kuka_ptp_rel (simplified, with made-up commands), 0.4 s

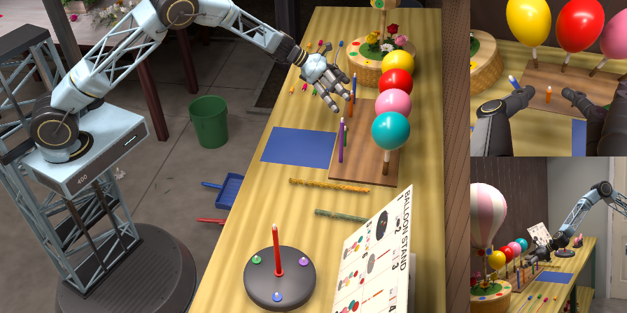R joints -49 52 19 84 77 -38 25, 631 771 948, 72 35 -60, 44 -90 1, 51, tips 0 -38 175, 30 125 157, 0 36 178, -30 125 157. Torso joints 485. Base. Camera 1225 -536 1890, -50 56 -66, 81 58 -12

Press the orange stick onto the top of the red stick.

PTP_REL {A1 -0.54, A2 3.63, A3 -1.59, A4 -2.44, A5 -2.41, A6 1.04, A7 2.35}
GRIP(37.6)
SET_thumb({thumb_x 0.0, thumb_y 5.0, thumb_z 0.0})
SET_middle({middle_x 0.0, middle_y -6.7, middle_z 0.0})
